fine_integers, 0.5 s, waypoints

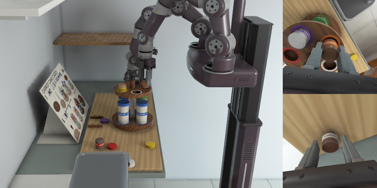R 413 -359 51, -5 -19 -98, 96 -27 0, 52. L 364 -6 239, 0 0 -100, -70 72 0, 36. Base. Camera 436 1548 798, -3 -93 -37, -100 3 1
41286,-35876,5085,24044,18144,-2329,5186,36388,-588,23882,-11780,29102,6,3647,0,0,0

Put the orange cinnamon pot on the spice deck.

41247,-35969,4566,23983,18096,-2341,5186,36335,-541,22232,-11772,29083,-30,37,-9,-4,-1
